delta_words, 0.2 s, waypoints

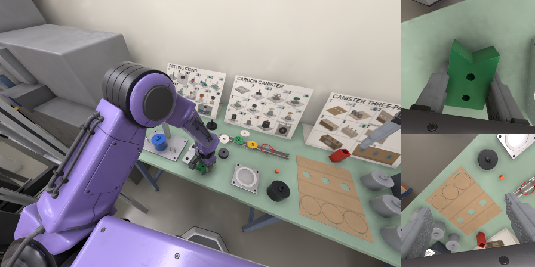R 393 230 134, 0 100 0, -58 0 81, 94. L 22 625 322, 0 100 0, -64 0 77, 48. Base. Camera 648, 0 76 65, 100 0 0

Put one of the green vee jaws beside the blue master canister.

R away 1 tipaway 0 L right 0 tipaway 0 close 10
